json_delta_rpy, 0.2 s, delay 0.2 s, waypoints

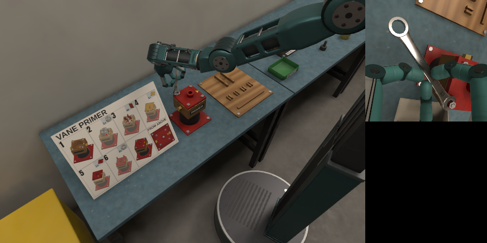R 595 -38 157, -27 -32 -91, -86 51 8, 12, tips 0 -12 135, 15 9 137, -11 7 135. Base. Camera 96 670 950, 34 -52 -78, -85 -53 -2

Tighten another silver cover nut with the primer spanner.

{"arm": {"position": {"x": -6.8, "y": 4.1, "z": -0.4}, "rotation": {"roll": 1.4, "pitch": -1.7, "yaw": -1.0}, "grip": 0.00, "thumb": {"thumb_x": 0.0, "thumb_y": 0.9, "thumb_z": -0.6}, "index": {"index_x": -6.1, "index_y": -3.1, "index_z": -4.2}, "middle": {"middle_x": 2.3, "middle_y": -1.6, "middle_z": -1.0}}, "base": {"forward": -0.1, "left": 0.0, "turn_left": 0.0}}
